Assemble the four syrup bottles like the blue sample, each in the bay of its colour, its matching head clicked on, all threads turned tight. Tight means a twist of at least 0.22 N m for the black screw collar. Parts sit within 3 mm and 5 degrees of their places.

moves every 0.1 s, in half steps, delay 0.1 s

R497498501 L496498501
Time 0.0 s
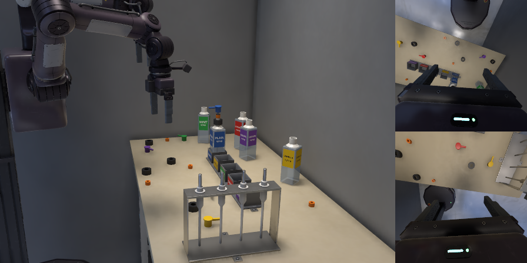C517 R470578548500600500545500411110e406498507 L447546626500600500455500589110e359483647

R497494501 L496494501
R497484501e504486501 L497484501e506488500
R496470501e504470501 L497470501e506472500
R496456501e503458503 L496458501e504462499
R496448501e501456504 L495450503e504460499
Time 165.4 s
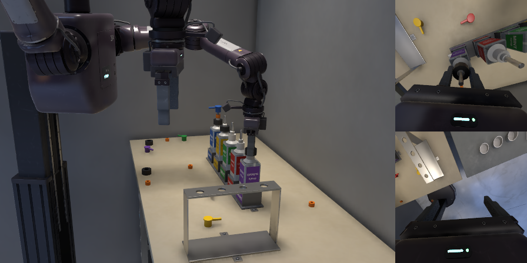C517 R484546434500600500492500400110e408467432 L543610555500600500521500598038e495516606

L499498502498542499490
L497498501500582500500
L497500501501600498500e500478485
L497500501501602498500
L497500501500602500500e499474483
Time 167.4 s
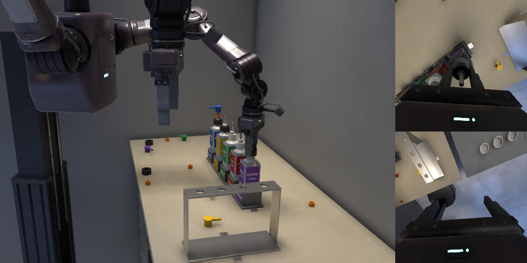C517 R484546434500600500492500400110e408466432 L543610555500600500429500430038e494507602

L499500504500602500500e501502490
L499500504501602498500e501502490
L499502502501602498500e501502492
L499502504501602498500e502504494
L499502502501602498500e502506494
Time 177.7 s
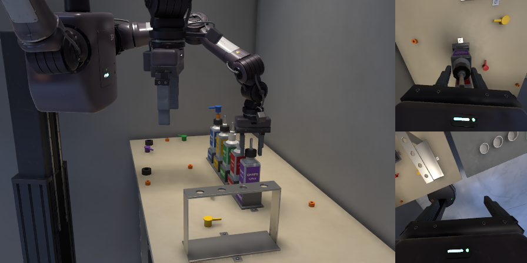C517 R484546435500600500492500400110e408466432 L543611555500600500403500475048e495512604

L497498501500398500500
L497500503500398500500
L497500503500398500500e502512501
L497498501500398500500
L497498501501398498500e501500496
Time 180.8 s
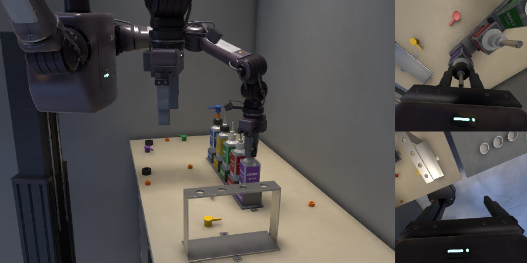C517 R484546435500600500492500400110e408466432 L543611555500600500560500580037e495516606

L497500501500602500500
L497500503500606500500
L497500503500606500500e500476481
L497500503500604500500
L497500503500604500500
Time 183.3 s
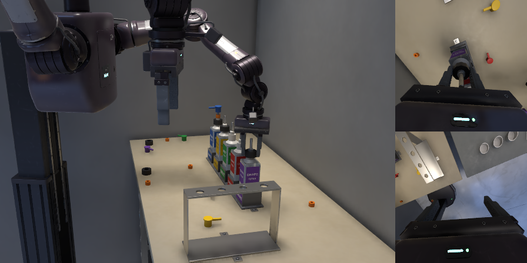C517 R484546435500600500492500400110e408466432 L543612555500600501403499524038e494508601

L499500504499504497515
hold
L499500502
hold
hold
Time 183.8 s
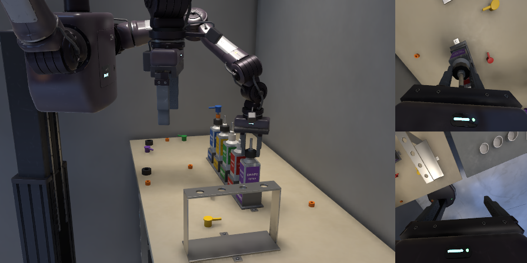C517 R484546435500600500492500400110e408466432 L543612555500600500403500525053e494507602

L497500503500502500500
L497496503
L496482501
L496464501
L497438503500498500500
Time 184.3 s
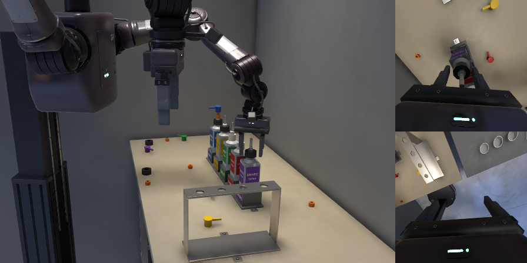C517 R484546434500600500492500400110e408466432 L543608555500600500404500526053e494505602

L496414507500496500500
L486406518500494500500
L474412534500492500500
L461438557499488502500
L448470576499488502500
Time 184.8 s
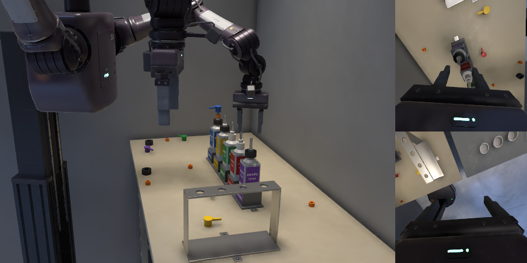C517 R484546434500600500492500400110e408466432 L538587562500600500402500519053e488492614

L441498586500488500500
L440514588500488500500
L439524585500488500500
L440530584500488500500
L442536582499488502500
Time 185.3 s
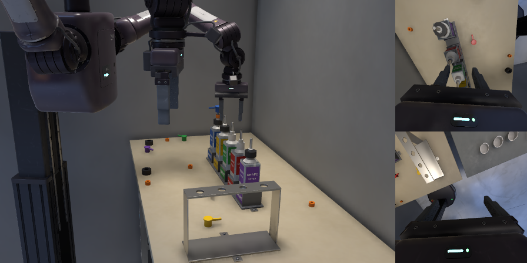C517 R484546435500600500492500400110e408466432 L523590586501600500400501508053e477494639

L443538580501488503500
L443542580502488501500
L445544579500488500500e443544566
L446548577500488500500e441550561
L446550577500488500500e437554553
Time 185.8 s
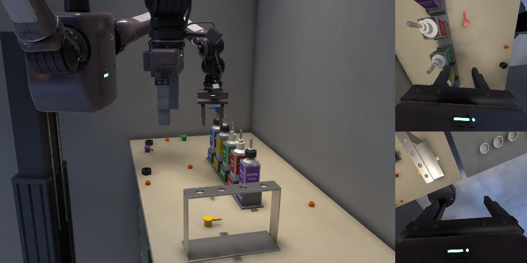C517 R484546435500600500492500400110e408466432 L508603608500600500400500496053e461505658

L447554573500488500500e432562548
L450560570500488500500e433560539
L453566567500488500500e440550529
L458574560502488501500e452538520
Re506500502 L466584548502488501500e472530510
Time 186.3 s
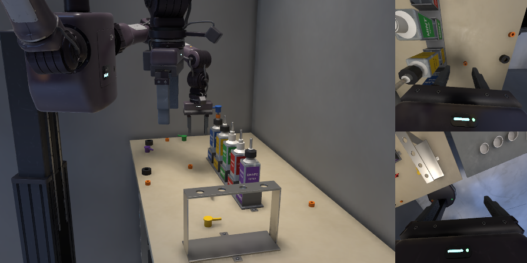C517 R484546435500600500492500400110e409466432 L496618625500600500401500486053e443519668

L474588536500490500500e489524503
L482588524501490498500
L490580511501492498500
L495558503
L498534499
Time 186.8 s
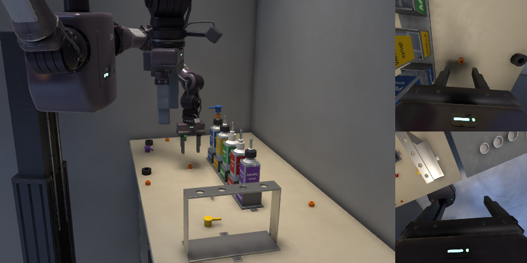C517 R484546435500600500492500400110e409466432 L491642633500600500403500477053e446525667

L498514499
hold
hold
hold
hold
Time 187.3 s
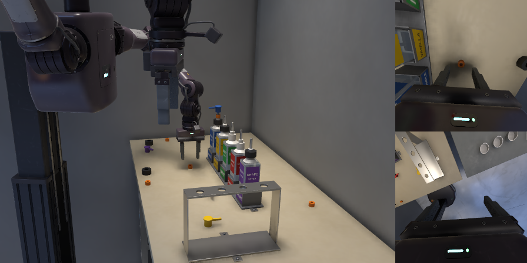C517 R484546435500600500492500400110e409466432 L491645633500600500403500477053e447525667

hold
L501498498
L501498498
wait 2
L499506497500500500483
L499516496
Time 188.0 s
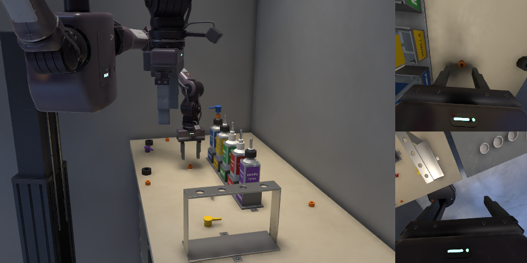C517 R484546435500600500492500400110e409466432 L491645632500600500403500477053e448526666

L499522496
L497524497e513514494
L498526499e508520494
L497526501e513512494
L497522501e515508492
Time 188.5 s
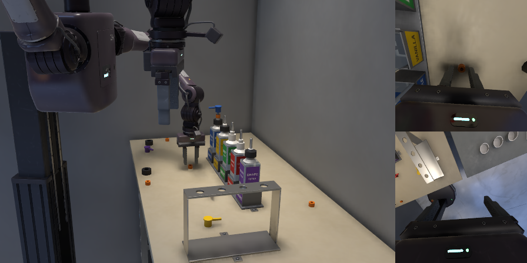C517 R484546435500600500492500400110e409466432 L491652632500600500403500477036e451529665

L498514499
L498508499
hold
hold
hold
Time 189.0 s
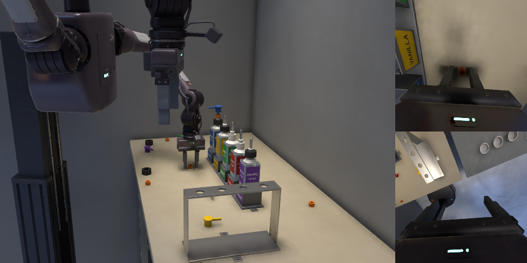C517 R484546435500600500492500400110e409466432 L491655632500600500403500477036e452530664

hold
L498498499500500500476
hold
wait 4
L498496499
L498484499
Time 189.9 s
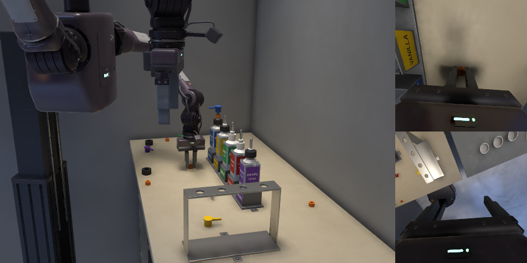C517 R484546435500600500492500400110e409466432 L491655632500600500403500477018e452530664

L498468499500500500490
L499442496
L501418492
L502406480
L505406470
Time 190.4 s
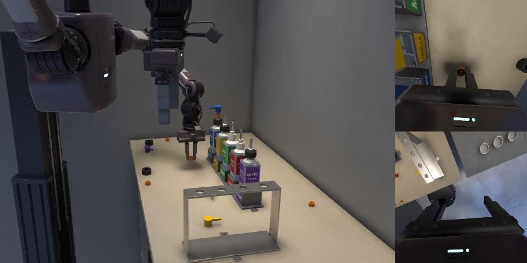C517 R484546435500600500492500400110e409466432 L492637629500600500403500478018e444525668

L514408463
L522412457
L529416455
L537418455
L547420465e548476482
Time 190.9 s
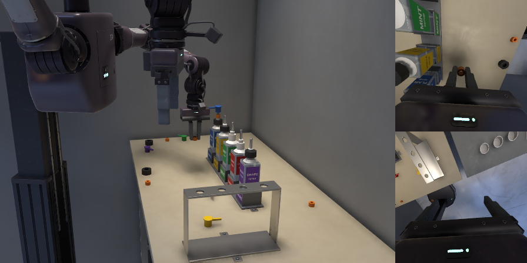C517 R485546435500600500492500400110e409466432 L499613618500600500403500478018e449521666

L555420473e549466478
L561424488e546452475
L564430504e540444473
L567436526e529440476
L566448544e521454480
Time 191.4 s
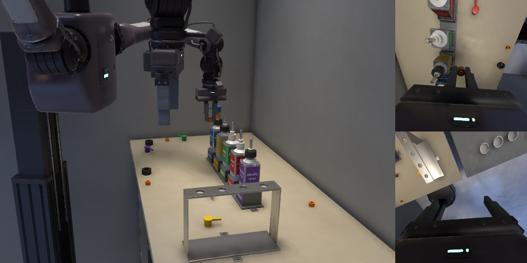C517 R485546435500600500492500400110e409466432 L516593617499600500403499477018e459508660

L554472555e515478486
L537498556
L521514538501500498500
L507520519
L498512506
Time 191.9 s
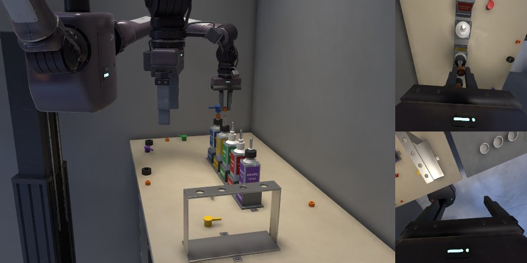C517 R485546435500600500492500400110e408466432 L526592628500600500403500477018e461506658

hold
L498500499
hold
hold
hold
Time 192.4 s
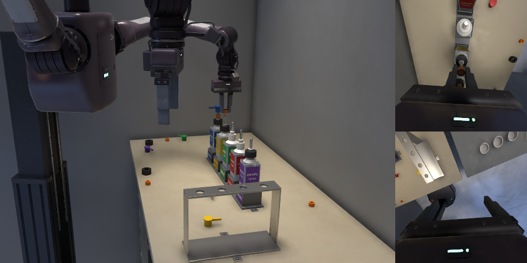C517 R484546435500600500492500400110e408466432 L526593628500600500403500477018e461507658

L496498499
hold
hold
hold
L498502499
L497508497
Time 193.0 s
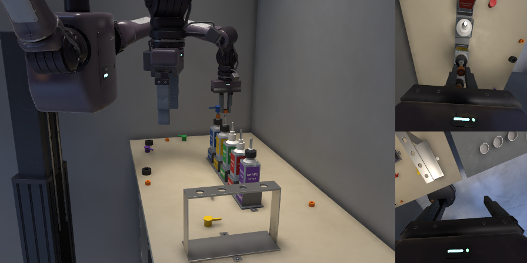C517 R484546435500600500492500400110e408466432 L526593628500600500403500477018e461507658

L496516499
L496522499
L498528499
L498530499
L497526501
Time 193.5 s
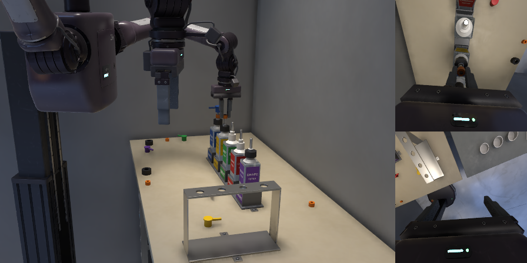C517 R484546435500600500492500400110e408466432 L526601628500600500403500477018e462509658

L497520501
L498516499
L498514499
hold
hold
